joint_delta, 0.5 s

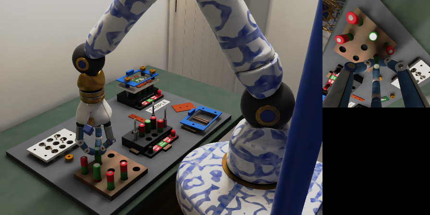R joints -24 25 0 116 0 39 14, 430 163 84, -1 0 -100, 99 16 -1, 12, tips 0 -12 146, 12 7 146, -13 8 145. Torso joints 516. Base. Camera -161 666 630, 53 -70 -48, -79 -61 2

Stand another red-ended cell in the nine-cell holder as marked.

R510440499493500567489488t500515492i482489487m519490489 B500500500
